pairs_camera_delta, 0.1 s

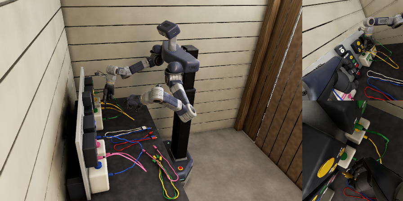R -335 13 1517, -10 91 -41, -22 38 90, 8, tips 14 36 124, 23 60 125, 5 58 125, -10 42 56, -22 42 51. L -108 46 1259, -23 66 72, 87 47 -16, 23, tips 15 -28 124, 24 -66 125, 6 -66 125, -9 -40 66, -21 -39 59. Base. Camera 1014, 2 -86 -51

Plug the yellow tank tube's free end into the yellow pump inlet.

R: position x=-7 y=+1 z=+0 rotation rx=+0.0 ry=+0.1 rz=+0.1 grip=-8 thumb thumb_x=+2 thumb_y=+20 thumb_z=-8 index index_x=-1 index_y=-10 index_z=-3 middle middle_x=+0 middle_y=-10 middle_z=-5 ring ring_x=+0 ring_y=+0 ring_z=+1 little little_x=+0 little_y=+0 little_z=+0 | L: position x=+0 y=+0 z=+0 grip=+1 thumb thumb_x=+0 thumb_y=+0 thumb_z=+0 index index_x=+0 index_y=+0 index_z=+0 middle middle_x=+0 middle_y=+0 middle_z=+0 ring ring_x=+0 ring_y=+0 ring_z=+0 little little_x=+0 little_y=+0 little_z=-1
